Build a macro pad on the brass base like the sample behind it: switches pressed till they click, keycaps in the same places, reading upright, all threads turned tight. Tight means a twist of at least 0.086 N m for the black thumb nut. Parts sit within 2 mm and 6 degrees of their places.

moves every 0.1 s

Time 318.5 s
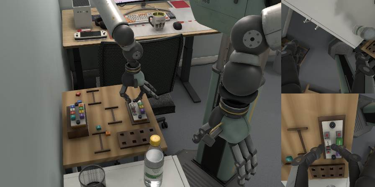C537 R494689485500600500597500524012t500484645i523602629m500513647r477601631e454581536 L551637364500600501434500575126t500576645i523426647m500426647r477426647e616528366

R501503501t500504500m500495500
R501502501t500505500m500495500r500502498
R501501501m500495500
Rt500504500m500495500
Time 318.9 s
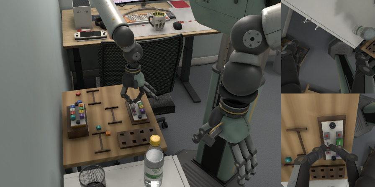C537 R494690485500600500597500524001t500489645i523602629m500508647r477600631e454582536 L551637364500600501434500575126t500576645i523426647m500426647r477426647e616528366

Rt500505500m500496500
Rm500497500
Rt500502499m500495498
R501502501t500511495i500497503m500481490r500500499
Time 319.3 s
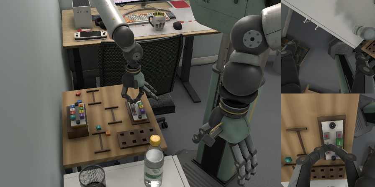C537 R494690485500600500597500524000t500491645i523602629m500506647r477600632e454582536 L551637364500600501434500575126t500576645i523426647m500426647r477426647e616528366

R500504501t500507497i500494505m500488494r500493506
R500504501t500503499i500494505m500494498
R501503500i500494505r500497502
R501502501t500502499i500494505m500495498r500500499
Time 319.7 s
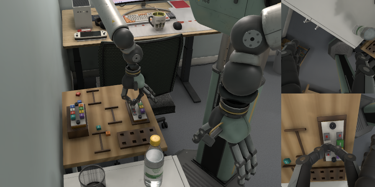C537 R494692485500600500597500524000t500491645i523596635m500505647r477593637e454583535 L551637364500600501434500575126t500576645i523426647m500426647r477426647e616528366

R501502501i500494504r500501499
Ri500497502r500498501
Rt500507497m500488494
R500497501t500518491i500499500m500473483r500496502
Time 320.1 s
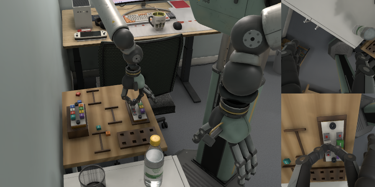C537 R494692485500600500597500524000t500491645i523592638m500504646r477592637e454583535 L551637364500600501434500575126t500576645i523426647m500426647r477426647e616528366

R501493503t500527483i500496502m500461469r500495503
R502492514t500528482i500493504m500460468r500493504
R503494527t500527483i500493504r500494504
R503496533i500494504m500460469r500494504
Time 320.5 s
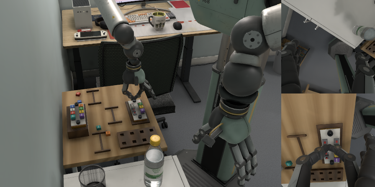C537 R495690493500600500597500524000t500493644i523585641m500504646r477585641e454582541 L551637364500600501434500575126t500576645i523426647m500426647r477426647e616528366

R504497532i500494503r500493503
R503498520i500494503r500495503
Rr500496502
R500500500t500523485i500494503m500463472r500495502
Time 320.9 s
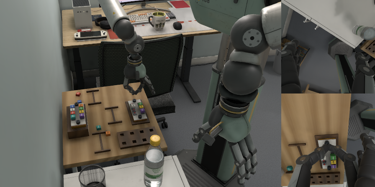C537 R496689499500600500597500524000t500493644i523579645m500504646r477579645e455581550 L551637364500600501434500575126t500576645i523426647m500426647r477426647e616528366

Rt500517489i500493503m500471480r500493503
Rt500513492m500476485
R499498497t500506495i500504498m500486490r500504498
R497497492t500493499i500517491m500505498r500517491
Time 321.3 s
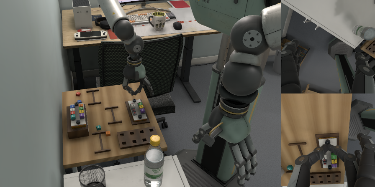C537 R495689498500600500597500524000t500491643i523576646m500504645r477576646e455581550 L551637364500600501434500575126t500576645i523426647m500426647r477426647e616528366

R494497486t500484501i500521488m500519502r500525485
R492498481t500483502m500520503
R491498477t500487502i500513491m500515503r500514489
R491499477t500494501r500507494e497496478
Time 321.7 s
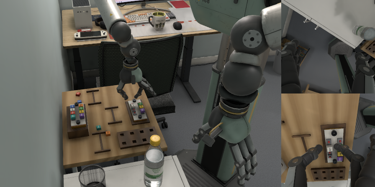C537 R491688489500600500597500524028t500477644i523597634m500522647r477600631e454581543 L551637364500600501434500575126t500576645i523426647m500426647r477426647e616528366

R492501481t500499500i500507495m500501499
R494502486i500505496m500499499
R497504493t500501500
R499505498t500501500i500501499m500499500
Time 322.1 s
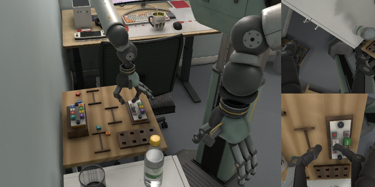C537 R489690484500600500597500524028t500476645i523603629m500522647r477602629e453580537 L551637364500600501434500575126t500576645i523426647m500426647r477426647e616528366

R501503501
Rt500501500m500499500
hold
Rt500501501m500499500
R500500501
R500502501t500501500
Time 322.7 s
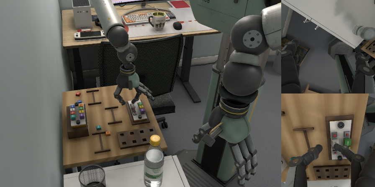C537 R489690484500600500597500524026t500477645i523603629m500521647r477602629e454581537 L551637364500600501434500575126t500576645i523426647m500426647r477426647e616528366

R501503501t500501500
R501503501
R500502500
R500502500
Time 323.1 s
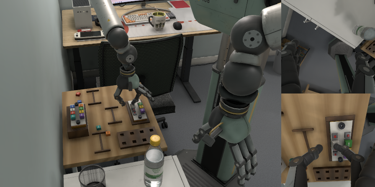C537 R489692484500600500597500524025t500478645i523603629m500520647r477602629e454582537 L551637364500600501434500575126t500576645i523426647m500426647r477426647e616528366

hold
hold
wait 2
R500501501
R499501501
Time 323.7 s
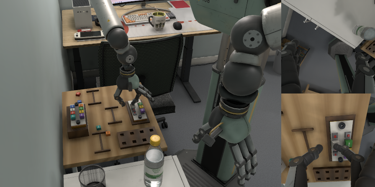C537 R489692484500600500597500524024t500478645i523603629m500520646r477602629e454582537 L551637364500600501434500575126t500576645i523426647m500426647r477426647e616528366

hold
hold
hold
hold
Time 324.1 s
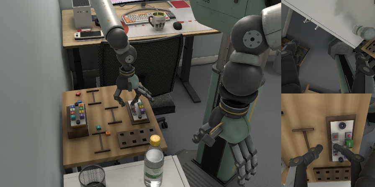C537 R489692484500600500597500524024t500478645i523603629m500520646r477602629e454582537 L551637364500600501434500575126t500576645i523426647m500426647r477426647e616528366

hold
R500499501
R500498501
R501495500
R501492500
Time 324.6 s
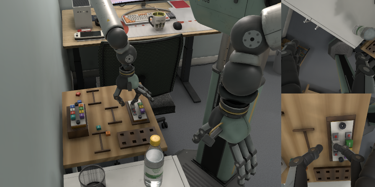C537 R489692484500600500597500524024t500478645i523603629m500520647r477602629e454582537 L551637364500600501434500575126t500576645i523426647m500426647r477426647e616528366

R501490501
R501490501
hold
R500498501
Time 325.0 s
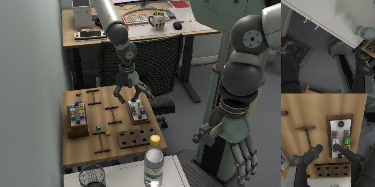C537 R489688484500600500597500524024t500478645i523603629m500520647r477602629e453580538 L551637364500600501434500575126t500576645i523426647m500426647r477426647e616528366

hold
hold
R504500508t500502500m500498500
R508500516t500505500m500495500
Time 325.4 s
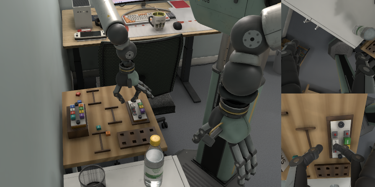C537 R489688485500600500597500524024t500479645i523603629m500520647r477602629e453580539 L551637364500600501434500575126t500576645i523426647m500426647r477426647e616528366

R512501525t500505500m500495500
R515502531t500505500m500495500
R514502529t500505500m500495500
R510501522t500505500m500495500
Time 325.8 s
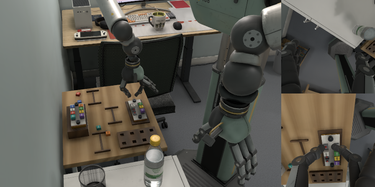C537 R494689496500600500597500524013t500484645i523603629m500514647r477602629e455581548 L551637364500600501434500575126t500576645i523426647m500426647r477426647e616528366

R505501512t500505500m500495500
R502500504t500505500m500495500
Rt500505500m500495500
R501499500t500505500m500495500
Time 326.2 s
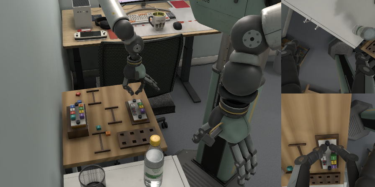C537 R495689499500600500597500524002t500489645i523603629m500509647r477602629e455581551 L551637364500600501434500575126t500576645i523426647m500426647r477426647e616528366

R502500500t500503500m500498500e499498494
R504501495t500508497i500498502m500488495r500499501
R506502487t500517491i500494505m500473485r500497503
R510502478t500520489m500469481r500494505
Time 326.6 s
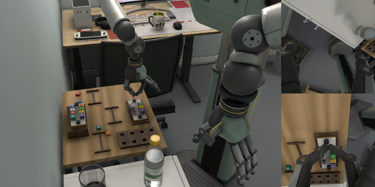C537 R497690497500600500597500524000t500493645i523601631m500505646r477601630e454582546 L551637364500600501434500575126t500576645i523426647m500426647r477426647e616528366

R513501472t500514493i500494505m500479488r500494505
R515499468t500506497i500494505m500489495r500494505
R515499467t500501499i500494505m500497498r500494505
R513499472t500500499i500493505m500497498r500493505
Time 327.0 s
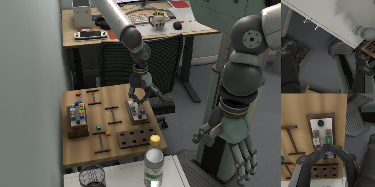C537 R503690483500600500597500524000t500492645i523594637m500505647r477595636e455585529 L551637364500600501434500575126t500576645i523426647m500426647r477426647e616528366

R510500480i500499501m500497498r500494504
R506502490i500502498r500497502e503501483
R502505497r500499501
R500507501r500500499
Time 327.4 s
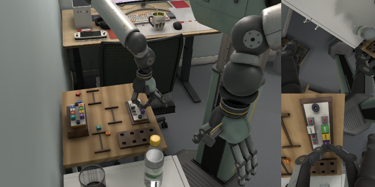C537 R505691477500600500597500524000t500491644i523592637m500506646r477590639e456586521 L551637364500600501434500575126t500576645i523426647m500426647r477426647e616528366

R500509502i500499501m500497499r500501499
R500509502i500497502r500501499
R501511502t500505498i500499500m500493497r500503498
Ri500502498r500504497
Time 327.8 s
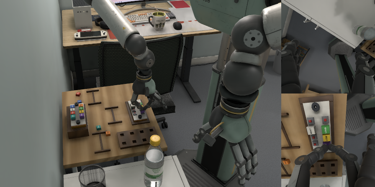C537 R505693477499600500597501524000t500492643i523591638m500507646r477590638e456588521 L551637364500600501434500575126t500576645i523426647m500426647r477426647e616528366

R502509502r500504497
R502501502i500504498m500491497r500504497
R501493503t500505500
R500491506i500501499
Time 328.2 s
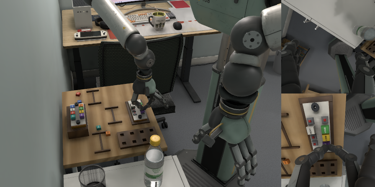C537 R505692477500600500597500524000t500492644i523596635m500505646r477595635e456587522 L551638364500600501434500575126t500576645i523426647m500426647r477426647e616528366

R499492509t500506499i500502498m500492497
R499496512t500507498m500490496
R498499513t500507497i500504497m500488495r500500501
R498502509t500508497i500504497m500487494r500499501
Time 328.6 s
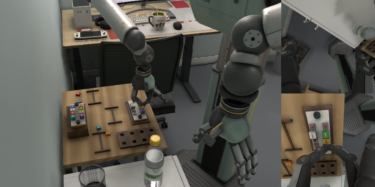C537 R504690481500600500597500524000t500493645i523594636m500506647r477596635e455586526 L551637364500600501434500575126t500576645i523426647m500426647r477426647e616528366

R499505504t500508496m500486493r500498502
R500508501t500509496i500501499m500485493r500499501
R501509500t500507497i500497502m500488494r500495503
R501510501t500507497i500496503m500487494r500496503
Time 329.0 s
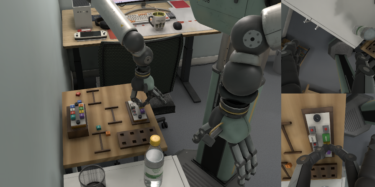C537 R504692482500600500597500524000t500493644i523596635m500506646r477594636e455587527 L551637364500600501434500575126t500576645i523426647m500426647r477426647e616528366

R501511501t500511495i500496503m500481491r500499501
R501512501t500512495i500497502m500480490r500499501
R501510501t500513494m500479489r500501499
R501502501m500478489r500502498
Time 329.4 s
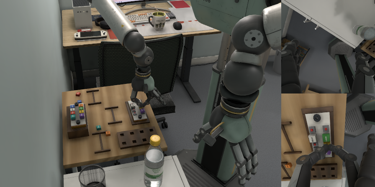C537 R504693482499600500597501524000t500494644i523592638m500505646r477591638e455587527 L551637364500600501434500575126t500576645i523426647m500426647r477426647e615528366

R499494502t500514494i500498501m500477488
R493492503t500515493m500476487r500499501
R487492506t500516492i500497502m500475485r500496503
R481495508t500516491i500497502m500473484r500496503e496488517
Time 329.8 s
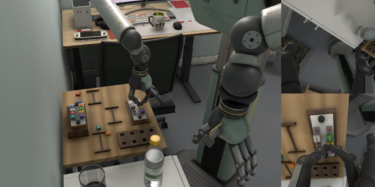C537 R501690483500600500597500524000t500494644i523590639m500505646r477592638e455585530 L551637364500600501434500575126t500576645i523426647m500426647r477426647e616528366

R478498508t500517491i500497502m500472483r500500499
R485502505t500517490m500471482r500500499
R495505502t500518490i500498501m500470481r500499500
R500508501t500519489i500498501m500469480r500495503
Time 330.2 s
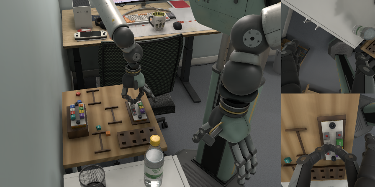C537 R494691485500600500597500524000t500494644i523587641m500505646r477590638e454583535 L551637364500600501434500575126t500576645i523426647m500426647r477426647e616528366

R501510500t500513493i500493504m500477487r500493504
R502509501t500506496i500493504m500487493r500493504
R502511501t500515491m500474484r500493504
Rt500521487i500499500m500467477r500495503
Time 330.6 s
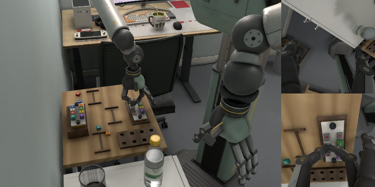C537 R494693485500600500597500524000t500493643i523580645m500505645r477583643e454584535 L551637364500600501434500575126t500576645i523426647m500426647r477426647e616528366

R501509501t500522488m500466477
R501501501t500522488m500465477r500499500
R502493502t500523487i500500499m500464475
R507491503t500524486i500499500m500463474
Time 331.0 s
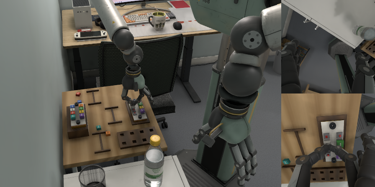C537 R495692485500600500597500524000t500494643i523580644m500505646r477579644e454584535 L551638364500600501434500575126t500576645i523426647m500426647r477426647e616529366

R514492504t500525485m500462472
R520495505i500499501m500461471r500499501
R521499506m500460470
R514503504i500498501r500498501
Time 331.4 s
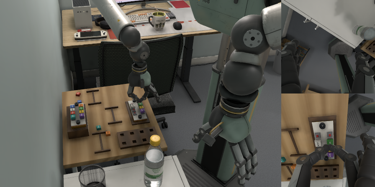C537 R502690487500600500597500524000t500495643i523579644m500505646r477579644e454585533 L551637364500600501434500575126t500576645i523426647m500426647r477426647e616528366

R505505501
R501507501t500524484m500461470
R500509501t500519488i500493503m500468477r500494502
R500510501t500513492i500493503m500476485r500493503e501503497
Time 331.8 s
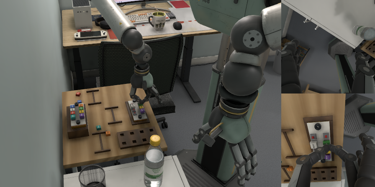C537 R503692487500600500597500524000t500495643i523577645m500505646r477577645e455587533 L551637364500600501434500575126t500576645i523426647m500426647r477426647e616528366

R500512501t500521487i500496502m500465474r500496502
R499511502t500523485i500501500m500462471r500501500
R499509502i500504498r500503499
R499501502t500523486m500461472r500503498
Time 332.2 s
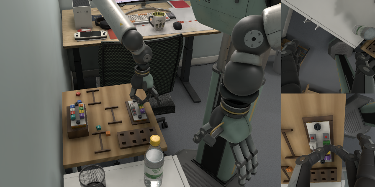C537 R503693487500600500597500524000t500495641i523574647m500505645r477574647e455587532 L551637364500600501434500575126t500576645i523426647m500426647r477426647e616529366

R498493503t500495503i500529482m500501502r500529482
R496488507t500498503m500499502
R494488513
R491493520i500507494m500498499r500507494
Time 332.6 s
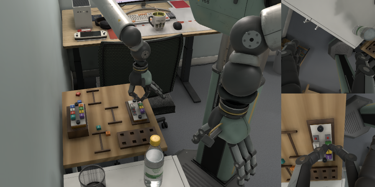C537 R501690489500600500597500524000t500492645i523601631m500507647r477601631e454584536 L550637364500600501434500575126t500576645i523426647m500426647r477426647e616528366

R487498524t500511495i500499500m500479489r500500499
R488500523t500522487i500496504m500465476r500496504
R490500519t500527482i500494505m500459468r500494505
R494500511t500524484i500494505m500463472r500494505
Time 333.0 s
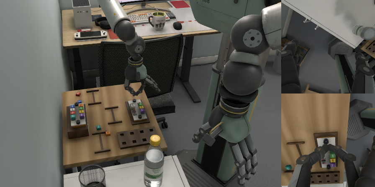C537 R496689499500600500597500524000t500494644i523599633m500504646r477599632e455582550 L551637364500600501434500575126t500576645i523426647m500426647r477426647e616528366

Rt500517489i500494505m500471480r500494505
R501499500t500510494i500493505m500479488r500493505
Rt500503497i500493505m500489494r500493505
R499500500500498500500t500500499m500495497
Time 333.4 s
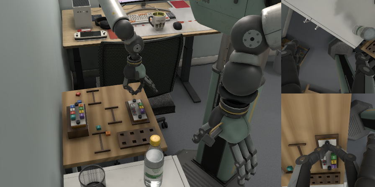C537 R495689499500600500597500524000t500492643i523591639m500504646r477591638e455581551 L551637364500600501434500575126t500576645i523426647m500426647r477426647e616528366

R488501501501490500500t500496499i500501499m500501498r500501499
R475501501501481501500t500488501i500509493m500512501r500509494e499490503
R461502500502471501500t500483501i500510493m500519502r500513490
R450503500503463502500i500511491
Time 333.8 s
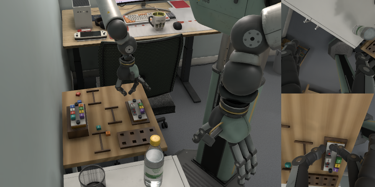C537 R485690499499600502587500549013t500483644i523596635m500513646r477596634e455578552 L551637364500600501434500575126t500576645i523426647m500426647r477426647e616528366

R445503500503459502500t500491501
R444503501502457503500t500497500m500503499
R445502501502457503500m500500499r500501499e499490502
R446502501501458504500t500501500e499490500
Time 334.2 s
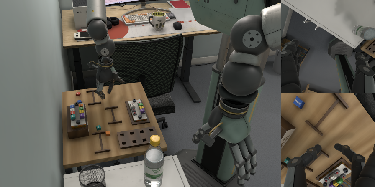C537 R461692499494600504542499591030t500475644i523602629m500523647r477602630e455574554 L551637364500600501434500575126t500576645i523426647m500426647r477426647e616528366

R446503500500458504500e501497506
R447503501500458504500m500499500e502502506
R454502502500464504500
R464501501500472503500t500501500
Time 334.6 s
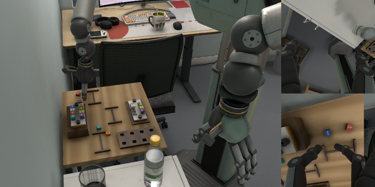C537 R438693499488599498484500599028t500476644i523602629m500522647r477602629e455572557 L551637364500600501434500575126t500576645i523426647m500426647r477426647e616528366

R481500500500484502500m500499500
R495499500
R501499500
hold
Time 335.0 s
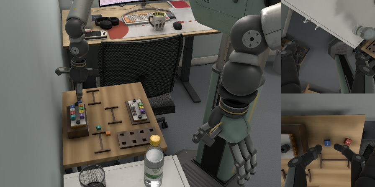C537 R433694499487599496471500596027t500477644i523602629m500521647r477602629e455572557 L551637364500600501434500575126t500576645i523426647m500426647r477426647e616528366

hold
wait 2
R502499500
hold
hold
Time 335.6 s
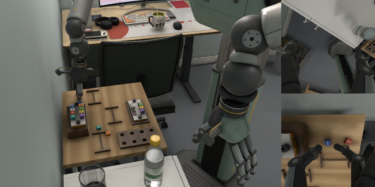C537 R433694499487599496471500596027t500477644i523602629m500521647r477602629e455572556 L551637364500600501434500575126t500576645i523426647m500426647r477426647e616528366

hold
R501507500
R501515500
R502516500499500500500
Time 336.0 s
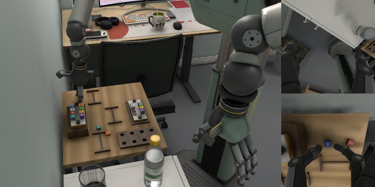C537 R433698499487599496471500596027t500477644i523602629m500521647r477602629e455574555 L551637364500600501434500575126t500576645i523426647m500426647r477426647e616528366

R501513500
R501509501
R501505501
hold
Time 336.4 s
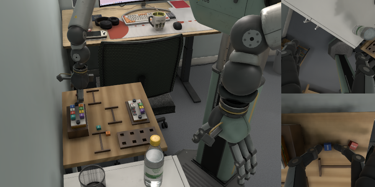C537 R433701499487599496471500596027t500477644i523602629m500521646r477602629e455576554 L551637364500600501434500575126t500576645i523426647m500426647r477426647e616528366

hold
Rt500502500i500500501m500496499
Rt500505499i500496503m500491498r500497503
R501500500t500508498i500494505m500487496r500494505
Ri500491507r500494505
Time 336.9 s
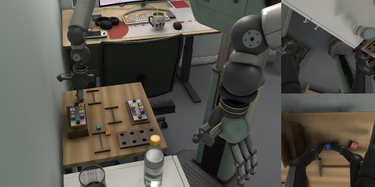C537 R433702499487599495471501596016t500480644i523598634m500514645r477600631e455576554 L551637364500600501434500575126t500576645i523426647m500426647r477426647e616528366

Rt500506499i500494505m500494498r500494505
R501498501t500503500m500498500r500494505
Rr500494505
Rm500497500r500496503
